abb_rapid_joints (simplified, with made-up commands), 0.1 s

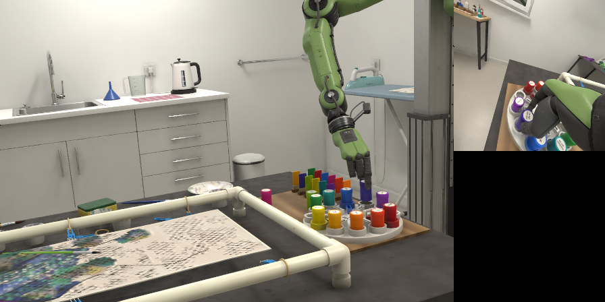R joints -53 65 88 4 80, 237 -484 89, 2 18 -98, 98 -19 -1, 13, tips 16 26 124, 16 64 126, 7 44 63, -10 43 56. Torso joints 863. Base. Camera 1370 -1036 450, -96 18 -21, 20 98 -7
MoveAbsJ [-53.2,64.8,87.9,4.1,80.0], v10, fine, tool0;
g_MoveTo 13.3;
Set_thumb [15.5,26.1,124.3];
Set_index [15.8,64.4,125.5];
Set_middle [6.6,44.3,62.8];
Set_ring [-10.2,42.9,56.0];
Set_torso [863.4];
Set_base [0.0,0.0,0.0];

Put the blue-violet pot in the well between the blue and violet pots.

MoveAbsJ [-52.8,63.9,88.2,2.8,79.6], v60, fine, tool0;
g_MoveTo 0.0;
Set_thumb [17.0,39.9,121.1];
Set_index [17.4,51.7,121.9];
Set_middle [6.6,44.3,62.7];
Set_base [-0.2,0.0,0.0];
